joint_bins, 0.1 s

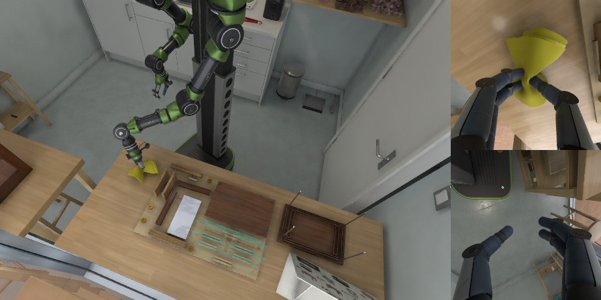R joints -10 -52 136 1 -106 3, 148 -210 959, 31 4 -95, 94 13 31, 42, tips 0 -30 146, 12 29 146, -12 29 146. L joints -27 22 61 -38 -94 -74, 548 54 891, 0 0 -100, 22 98 0, 6, tips 0 13 144, 12 -10 146, -12 -9 145. Torso joints 786. Base. Camera 792 767 2038, -46 -31 -83, -63 77 6

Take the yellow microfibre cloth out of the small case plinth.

128 128 128 128 128 128 84 128 128 128 128 128 128 128 128 128 128 130 120 128 133 132 0 128 128 128 128 128 128 128 128 128 128 128 128 128
